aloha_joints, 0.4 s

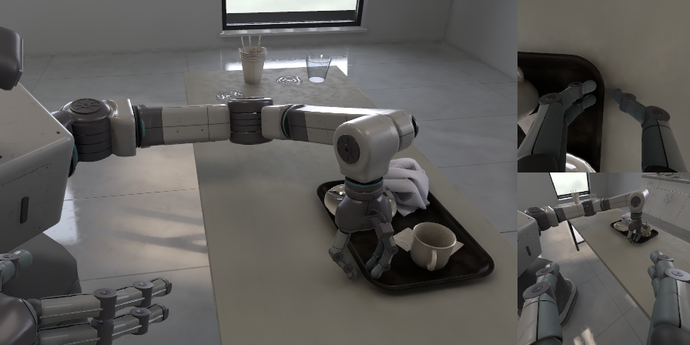R joints 102 35 -27 96 126 -92 60, 629 -90 291, -19 89 -42, 97 23 4, 126, tips 0 -75 146, 12 74 147, -12 74 147. L joints 109 55 -64 78 -100 99 -113, 738 354 25, 15 -5 -99, -68 -73 -7, 22, tips 0 20 145, 12 -19 147, -12 -19 147. Torso joints 39. Camera 923 -252 592, -47 71 -53, 82 57 2
[1.904, 0.957, -1.112, 1.354, -1.738, 1.733, -1.975, 0.17, 0.000, 0.020, 0.145, 0.012, -0.019, 0.147, -0.012, -0.019, 0.147, 1.787, 0.608, -0.465, 1.682, 2.193, -1.610, 1.048, 1.00, 0.000, -0.075, 0.146, 0.012, 0.074, 0.147, -0.012, 0.074, 0.147, 0.039]

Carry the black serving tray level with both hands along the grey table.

[1.915, 1.000, -1.144, 1.423, -1.696, 1.717, -1.996, 0.17, 0.000, 0.020, 0.145, 0.012, -0.019, 0.147, -0.012, -0.019, 0.146, 1.792, 0.608, -0.464, 1.682, 2.193, -1.611, 1.050, 1.00, 0.000, -0.075, 0.146, 0.012, 0.074, 0.147, -0.012, 0.074, 0.147, 0.038]
